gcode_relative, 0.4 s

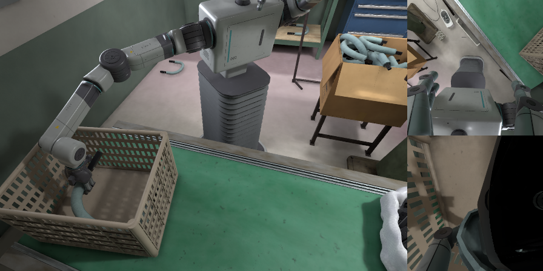R 331 -897 115, -5 -24 -97, 55 80 -23, 0, tips 0 3 140, 12 1 144, -12 1 144. L 337 -53 640, 0 0 -100, 0 -100 0, 126, tips 0 75 145, 12 -74 147, -12 -74 147. Camera 970 -618 891, -63 26 -73, 44 90 -6

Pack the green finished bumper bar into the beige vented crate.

T1 G91 G1 X-13.4 Y-20.6 Z-44.7 A0.4 B1.6 C-0.1 S0.0
T1 M100 (thumb) 0.0 -3.2 2.6
T1 M100 (index) 0.0 2.6 1.9
T1 M100 (middle) 0.0 2.6 2.1
T2 G91 G1 X0.0 Y-0.1 Z0.0
